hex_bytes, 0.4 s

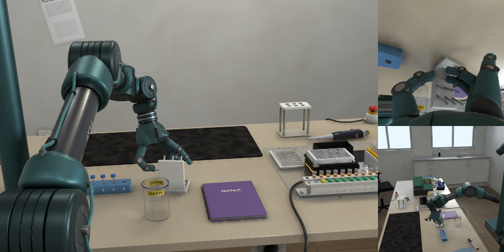R -109 570 1324, 19 96 -22, 87 -6 50, 20, tips 0 -21 128, 35 91 139, 12 16 131, -12 16 131, -35 88 139. Camera 619, -1 31 95, 100 3 0

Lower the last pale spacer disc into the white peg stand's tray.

7DB82E894800800800F59800800800800800800800800800800800800800800800
